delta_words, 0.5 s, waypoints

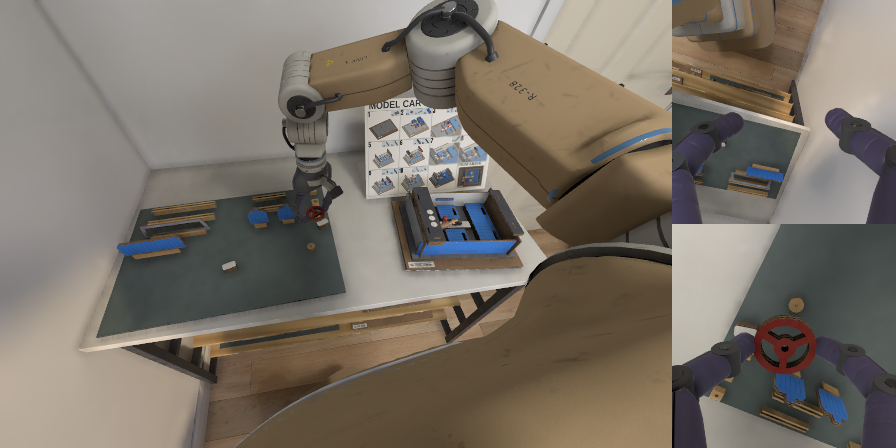R -47 488 424, 0 100 1, -78 0 -63, 41, tips 0 -28 146, 0 29 146. L -338 147 -91, 0 100 0, -87 0 -49, 60, tips 0 39 146, 0 -38 146. Base. Head -31 52. Camera 649, 0 78 62, 100 -1 0

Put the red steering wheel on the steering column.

R right 3 down 1 away 2 tipaway 0 close 14t500506499i500490498 L right 4 up 1 away 3 tipaway 0 close 1t500500500i500500500 B483448368
